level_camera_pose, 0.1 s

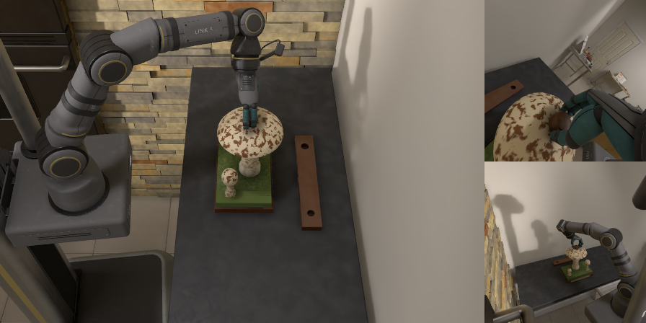R 18 892 830, 0 100 0, -4 0 -100, 28, tips 12 19 104, 20 60 105, 4 60 105. Base. Camera 1134, 0 79 62, 100 0 0
R504723458500600500496500400028t500500500i500500500m500500500 B500500500

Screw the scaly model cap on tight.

R505723457500600500533500406029t499499500i500501500m500501500
